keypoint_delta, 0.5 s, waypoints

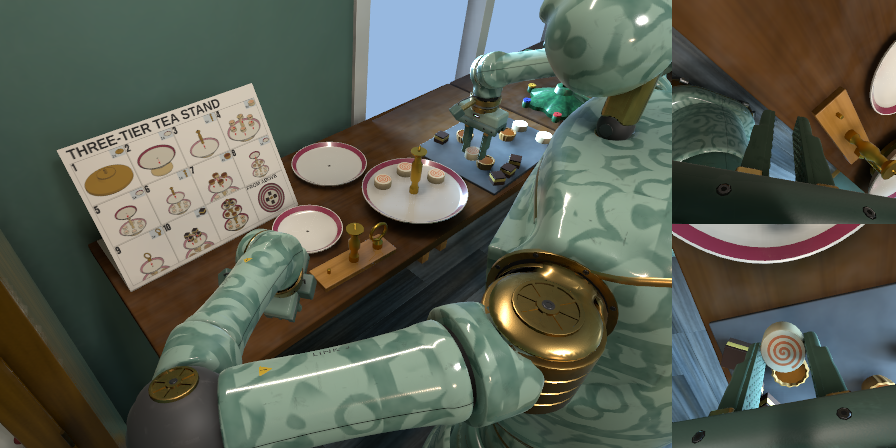R 343 670 1013, 0 100 0, -68 0 73, 36. L -71 666 540, 10 91 40, 20 -42 89, 18. Base. Camera 752, 0 67 74, 100 0 0

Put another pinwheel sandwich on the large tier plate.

R444499412455500489546500509 L500500500
